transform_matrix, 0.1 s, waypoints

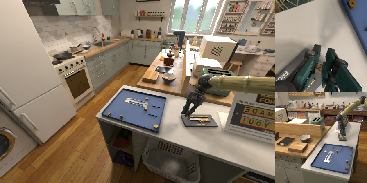R 626 -329 978, -18 32 -93, 87 49 0, 13. Base. Camera 138 -2 1507, 81 0 -59, -1 -100 0
matrix: -0.453 0.873 -0.180 0.626 0.814 0.487 0.317 -0.329 0.364 -0.003 -0.931 0.978; gripper: 0.013
base: 0.000 0.000 0.000

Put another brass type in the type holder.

matrix: -0.103 0.994 -0.043 0.615 0.927 0.112 0.357 -0.393 0.360 -0.003 -0.933 0.978; gripper: 0.009
